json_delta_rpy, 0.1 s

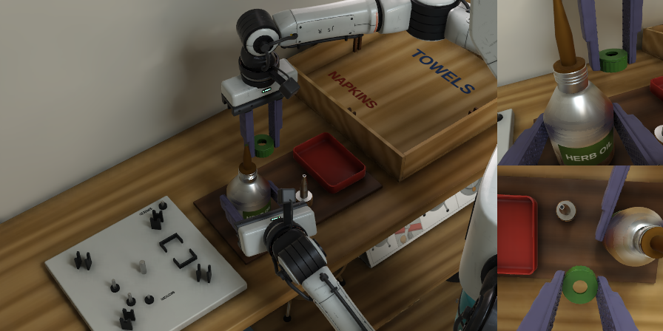R 577 -132 923, -1 0 -100, 55 84 -1, 42. L 559 -42 877, 71 -60 -37, -64 -76 0, 79. Base. Camera 48 831 2013, 35 -60 -72, -88 -47 -3

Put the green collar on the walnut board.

{"right": {"position": {"x": 0.1, "y": -0.2, "z": -20.5}, "rotation": {"roll": 0.0, "pitch": 0.0, "yaw": -0.6}, "grip": 0.25}, "left": {"grip": 0.54}}
